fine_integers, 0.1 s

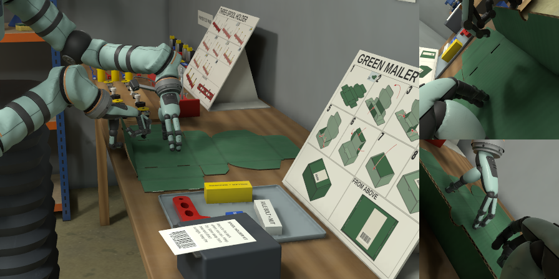R 344 -62 44, 23 8 -97, 91 32 25, 28, tips 13 11 90, 14 68 91, 5 36 62. L 435 47 13, 2 -3 -100, -11 99 -3, 81, tips 13 9 104, 18 -89 104, 4 -90 105. Base. Camera 284 -1376 446, 16 94 -29, 99 -17 0
34400,-6195,4380,17188,24338,3033,2824,1325,1131,9037,1350,6784,9137,523,3646,6204,43504,4710,1297,-1732,31220,-440,8060,1303,923,10360,1781,-8900,10427,357,-9008,10533,0,0,0

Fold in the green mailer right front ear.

34048,-7312,3883,16515,24958,3039,2821,1316,1120,9015,1352,6798,9141,525,3648,6215,43345,4744,48,-1617,31380,227,8060,1293,550,10472,1783,-8898,10428,549,-9185,10695,6,4,0
